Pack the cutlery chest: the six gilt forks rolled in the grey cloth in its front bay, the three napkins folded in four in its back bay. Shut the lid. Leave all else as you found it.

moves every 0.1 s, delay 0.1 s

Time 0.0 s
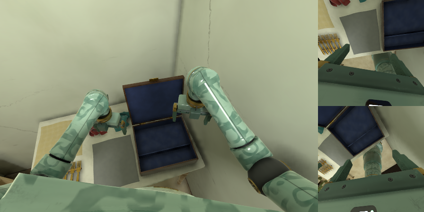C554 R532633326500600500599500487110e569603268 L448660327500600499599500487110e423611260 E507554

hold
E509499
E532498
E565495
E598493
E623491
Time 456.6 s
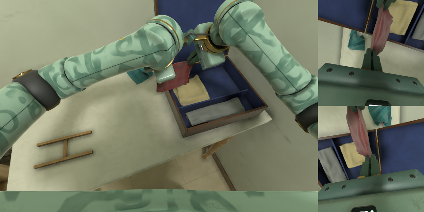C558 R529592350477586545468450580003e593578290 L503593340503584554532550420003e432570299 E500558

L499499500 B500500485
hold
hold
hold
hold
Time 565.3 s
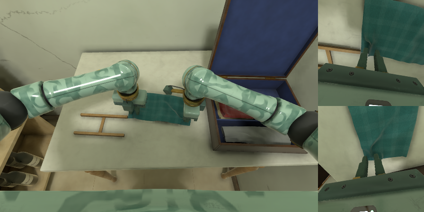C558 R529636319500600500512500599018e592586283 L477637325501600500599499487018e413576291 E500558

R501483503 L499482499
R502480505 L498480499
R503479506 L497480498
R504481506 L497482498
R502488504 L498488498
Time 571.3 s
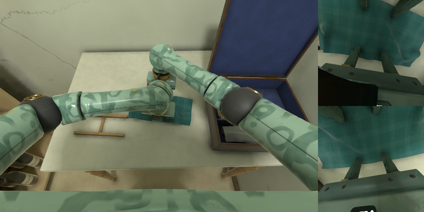C558 R505642348499600495401500511056e551578295 L502642322503597523599500488056e430583293 E500558

R500501500500500500496 L500502500500500500496
hold
L500502500500499500496
R500501500500500500496
L500502500499500500496
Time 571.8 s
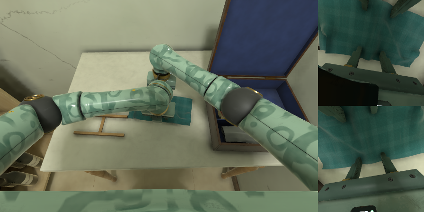C558 R504642348499600495401500511048e551578295 L502642322503597523599500489049e430583293 E500558

R500501500500500500496
hold
hold
R501501499500500500496 L500502499500500500496
hold
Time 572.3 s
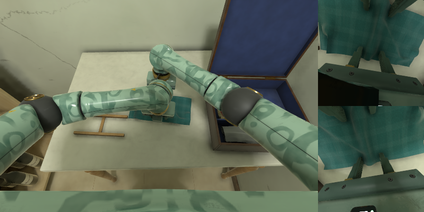C558 R504642348499600496401500511040e551578295 L502642322503598522599499489041e431582293 E500558

R500501499499500500496 L499502499500500500496
hold
R500501500500500500496 L500502500500500500496
R500501499 L500502499
R501501499500500500496 L500502499500500500496
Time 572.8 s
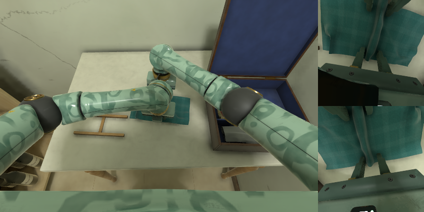C558 R504642348499600495401500511032e551578295 L502642322503597522599499488034e430583293 E500558

hold
R500501500499500500496 L499502500500500500496
hold
R500501500500500500496 L500502500500500500496
hold
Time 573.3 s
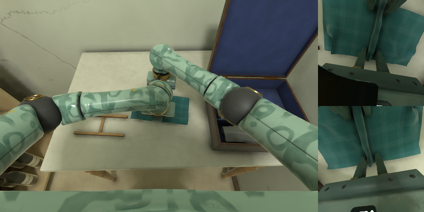C558 R504642348499600495401500511020e551578296 L502642322503597523599499488022e430583293 E500558

R501501499500500500496 L500502500500500500496
hold
R500501499500500500496 L499502499500500500496
hold
R500501500500500500497 L500502500499500501496
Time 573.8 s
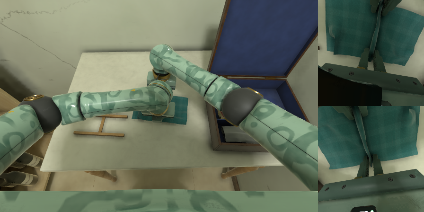C558 R504642348499600495401500511012e551579295 L502642322503597523599499488015e430583293 E500558

hold
R501501500499500500497 L500502500500500500497
hold
R500501499500500500497 L499502499500500500497
hold
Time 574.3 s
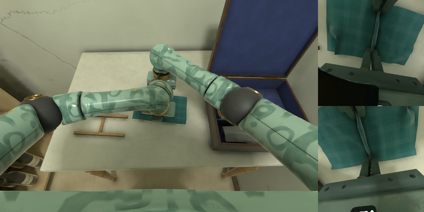C558 R505642348499600495401500511002e551578295 L502642322503597522599500488004e431583293 E500558

hold
R500495500 L499497499
R500489500 L499491499
R500486500500500500505 L500486500500500500505
R501486499 L500486500
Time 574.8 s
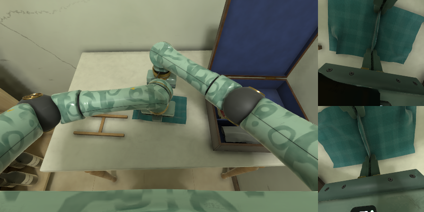C558 R504639347499600495401499511003e552578295 L502640322503597522599500488003e430582293 E500558

R501486499 L500486499
R500487500 L500487499
R499491500 L500492500
hold
hold
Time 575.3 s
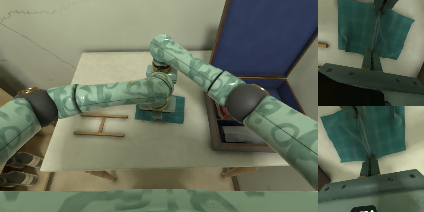C558 R504633348499600495401499511003e554577297 L502634322503597522599500488004e429579295 E500558

hold
R500486500500501500500 L500485499
R500471500 L500471499
R501466500500501499500 L500467500500501500500
R502469500500501499500 L500470500
R502471501500502500500 L500471501500501500500
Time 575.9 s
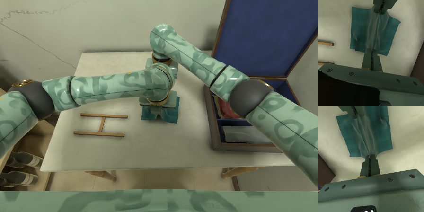C558 R504624348499600495401500512003e555574298 L502625322503597522599499488004e429574298 E500558

R502473501 L501473501e501486507
R502475500499501500500 L501475500500501500500
R503478501499502500500 L501478501500502501500
R504481502501506502500 L501481502500506503500
R506482503502509505500 L502483503501510506500
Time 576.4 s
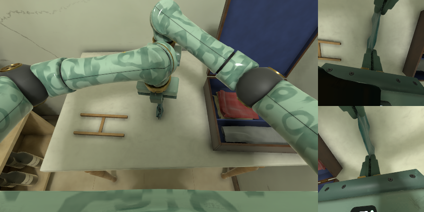C558 R506610348499600495401499515003e558568302 L502611323504597523599500485004e429566302 E500558

R510484503502511507500 L502484505502511507500
R514485504502512507500 L503485506502511507500
R515487504502512507500 L504486507502512507500
R515488504502511507500 L503488508503512507500
R514489503502511506500 L503489508503511506500
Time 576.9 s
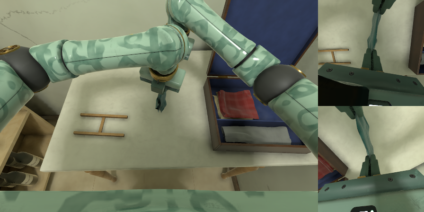C558 R511602350487599501407487534003e569567302 L503602326497597525593512466004e434557305 E500558

R513490502502512506500 L502490508503511506500
R512491502503512506500 L500491508503512506500e505499500
R511493502504513505500e515508493 L500492507504513505500
R509493501504513504500 L500493507505513504500
R508493500504513504500 L500493507505513504500
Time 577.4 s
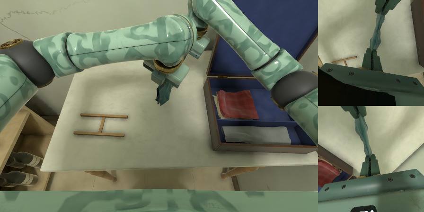C558 R518597352477597510419475553003e579570299 L504597330493594532581524447004e437555306 E500558

R509493500505513504500 L500493507505513504500
R509494499505513504500 L501493507505513504500
R509494499504513504505 L501493507505513504500
R508494499504513504500 L500494507505513504500
R507494499504513504500 L500495507505513504500
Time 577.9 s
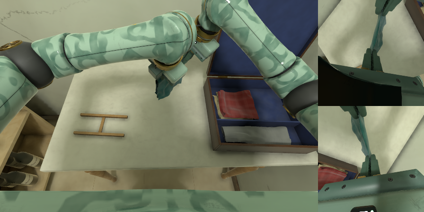C558 R523593352474593524436464568003e587572295 L504594334496591542564535432004e436556306 E500558

R507495498504513504500 L500495507505513504500
R508496497504513503500 L500495507505513504500
R507497496505513504500 L500496507505513504500e497509497
R506498496505513504500 L500498507504513504500
R505498496504512503500e504508492 L500498506504512504500
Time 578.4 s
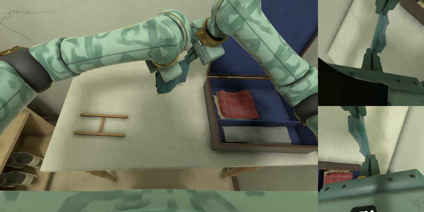C558 R527591351475589538458454578003e593575291 L505592339501586550543545422004e434559305 E500558

R503498497502507502500 L500499503503507503500
L500499501
hold
hold
hold
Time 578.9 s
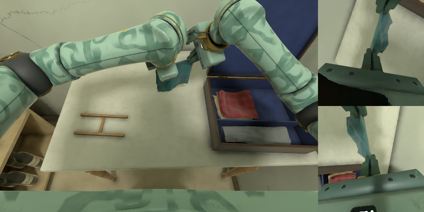C558 R528591350476586544468450580003e594577289 L505591341503584554532550419004e433561304 E500558

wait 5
B500500499
L500500499500501500500 B500500491
B500500477
B500500460
B500500447
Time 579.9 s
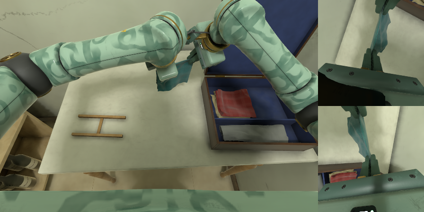C558 R529591350477587544468450580003e594577289 L505591340504584553532550419004e433561304 E500558

B500500437
B500500432
B500500432
B500500438
B500500447
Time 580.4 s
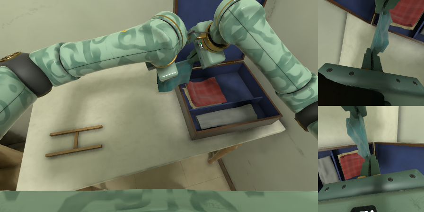C558 R528591350476586544468450580003e594577289 L505591340503584553531550419004e433561304 E500558

R499500500500501500500 B500500461
B500500476
hold
R500499499
hold
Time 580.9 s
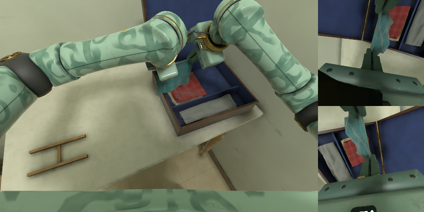C558 R528591350477586544469450581003e594577289 L505591340503584553531550419004e433561304 E500558

hold
hold
hold
hold
hold
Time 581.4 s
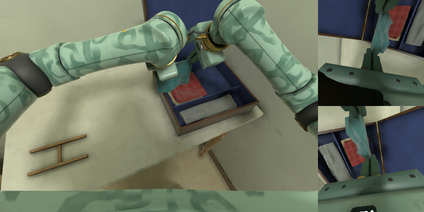C558 R528591350477586544468450581003e594577289 L505591340503584553531550419004e433561304 E500558

R508500514 L508500514
R517501527500501500500 L517501528500501500500
R519503532 L519502533
R517503529 L517502530
R512503524501501500500 L512502525501501500500
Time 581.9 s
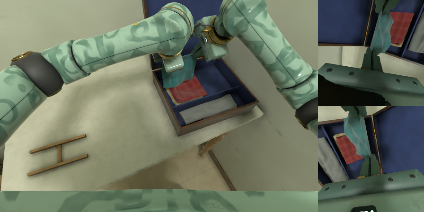C558 R534591359477587544469451581003e593576290 L510592350503585553531549419004e439561304 E500558

R508503521 L508503522
R505506518 L505505519
R503508515 L503507516
R501510513 L502510513
R500511511 L501512511
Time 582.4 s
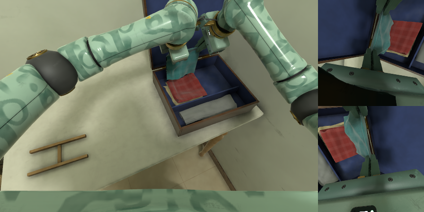C558 R538595370477587544470450581003e591575292 L514595362504585553530550419004e447560304 E500558

R499513509 L499513510
R498513509 L498513509
R497514509 L498514509
R497514509 L497514509
R497515507 L497515507
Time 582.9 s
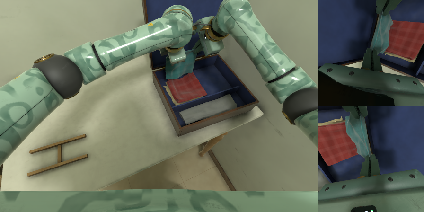C558 R538602376477587545470450581003e587576293 L514603367504585553530550419004e449562304 E500558

R497514505 L497515505
R500515500 L499514500
R502513495 L501513495
R502508494 L502508495
hold
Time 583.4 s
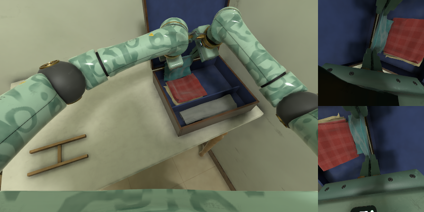C558 R537610378477586545470450581003e585579292 L513611369504585553530550419004e449566302 E500558

hold
hold
R500499500
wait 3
R502498493 L502498493
R505496487 L505496487
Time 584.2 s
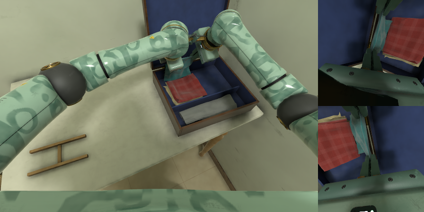C558 R537611377477586545470450581003e585579291 L513612369504585553530550419004e449566302 E500558

R506497485 L506497484500501500500
R506498485 L506499484
R505501484 L506501485500500500500
R506503484501500500500e510509487 L506503484501500500500
R507506483 L507505483
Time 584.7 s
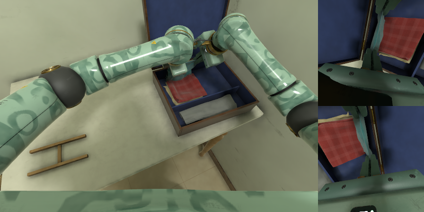C558 R540610370477586545470450581003e592582287 L516611361504584553530550419004e449568301 E500558

R507507483501500501500 L506508483501500501500
R506509484501500501500 L507510484501500501500
R506511485502500501500 L506511484502500501500
R506513485502500501500 L506513484502500501500
R505515485502500501500 L505514485502500501500
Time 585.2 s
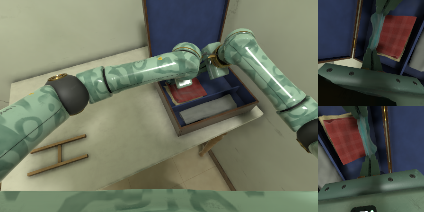C558 R544615361476585548470447580003e598587278 L520616352503583556529552420004e449573299 E500558

R505517486 L505516487502500500500
R505518487501500500500 L505517488502500500500
R504519489501500500500 L504519488
R504519490 L504519490e503506496
R502511494 L502512494
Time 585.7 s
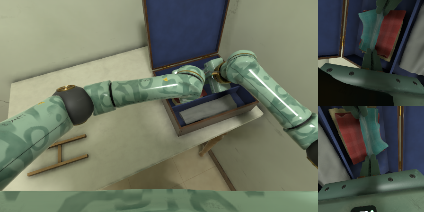C558 R546624354476583550471445578003e602591270 L522625346503581558529555422004e451578296 E500558

hold
R500500499
L500499500501500500500
R500500500501500500500
R500499500
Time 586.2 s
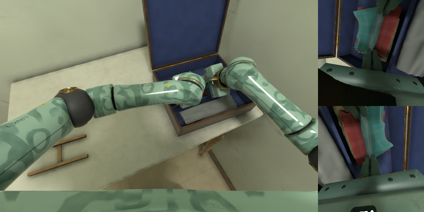C558 R547627353476583550471445578003e603592268 L523628344503581559529556422004e451579295 E500558

hold
hold
R501502498 L500502498
R501505496 L501505496
R501506495 L502507495
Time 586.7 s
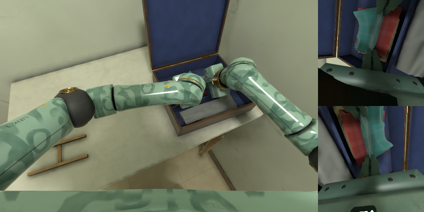C558 R547628353476583551471444578003e603592267 L523628344503581559529556422004e452579295 E500558

R501505495 L502506495
R501503497
hold
hold
hold
hold
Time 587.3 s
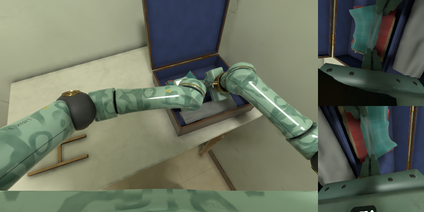C558 R548630351476583551471444578003e604593265 L524631342503581559529556422004e452580294 E500558

R500499499500500501513 L500499499500500500513
hold
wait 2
R500499499 L499499499
R500498499 L499498498
R502492495 L500493495
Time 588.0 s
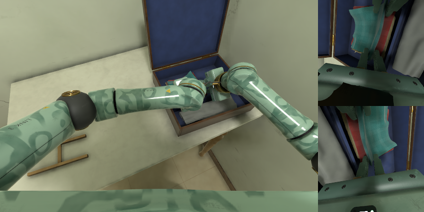C558 R548630351475583551471444578016e604593265 L524631342503581559529556422017e452580294 E500558

R504486492 L500487491
R505484490 L500484488
R504483491 L499483488
R503477494 L499478492
R502471497e505492506 L498471495e499492506
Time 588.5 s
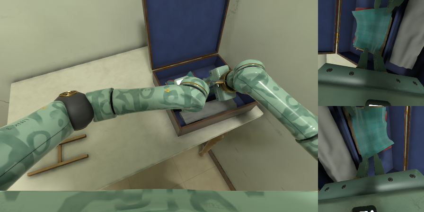C558 R550623347475583551471444578016e608590264 L524624338503581559529556422017e451581294 E500558

R502469498 L498468497
R501470498 L497470497
R500481498 L498482498
R500493499
L500499500
